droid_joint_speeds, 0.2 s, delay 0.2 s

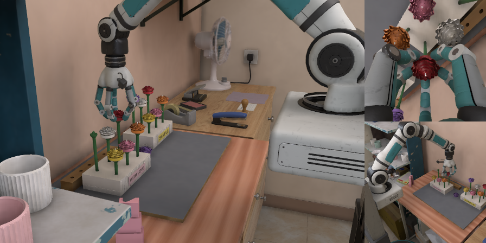R joints 9 40 88 0 52 4, 654 -96 185, 0 0 -100, 97 -23 0, 41, tips 0 -29 146, 28 -10 145, 17 23 145, -17 23 146, -27 -9 146. Torso joints 843. Base. Camera 102 824 521, 33 -89 -32, -94 -35 1

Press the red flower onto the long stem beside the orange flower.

[0.00, 0.00, 0.01, 0.00, -0.01, 0.00, 0.71, 0.000, -0.032, 0.008, 0.033, -0.012, 0.010, 0.027, 0.034, 0.011, -0.022, 0.039, 0.011, -0.042, -0.016, 0.011, 0.001, 0.000, 0.000, 0.00]
